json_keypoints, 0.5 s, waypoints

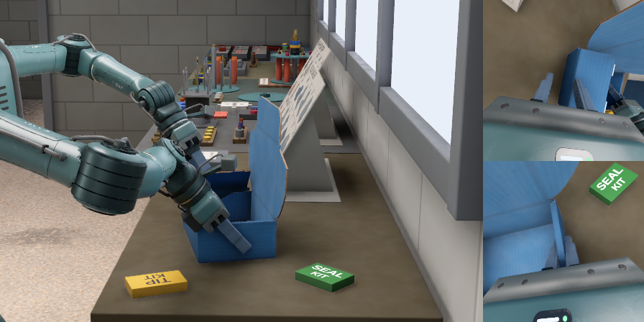R 532 -124 831, 65 -1 -76, -2 -100 0, 9. L 519 137 878, 46 -42 -78, -1 -88 47, 40. Base. Camera 254 -1442 1305, 20 95 -23, 98 -21 0
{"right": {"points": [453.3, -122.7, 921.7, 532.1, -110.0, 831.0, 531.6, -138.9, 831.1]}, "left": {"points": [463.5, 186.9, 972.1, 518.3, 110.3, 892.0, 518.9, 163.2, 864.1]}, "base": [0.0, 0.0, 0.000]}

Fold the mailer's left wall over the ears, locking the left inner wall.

{"right": {"points": [451.5, -123.8, 898.1, 530.8, -111.8, 807.9, 530.5, -138.3, 808.0]}, "left": {"points": [465.3, 179.2, 968.6, 520.7, 102.8, 888.7, 521.5, 155.7, 861.0]}, "base": [0.0, 0.1, 0.000]}
